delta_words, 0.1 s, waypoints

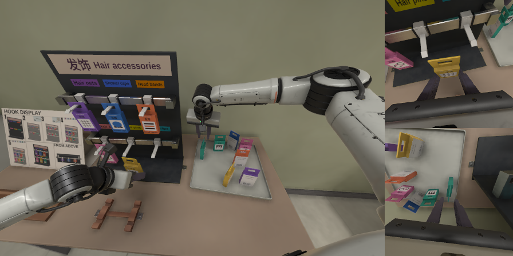R 56 418 475, 8 94 33, -97 0 24, 33. L -236 475 297, 10 81 58, 99 -1 -15, 57. Base. Head -18 38. Camera 577, 0 62 79, 100 0 0

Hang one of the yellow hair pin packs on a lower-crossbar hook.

R right 0 tipaway 0 L left 39 down 14 away 12 tipaway 1 ccw 5 close 4 B500500500 E503499
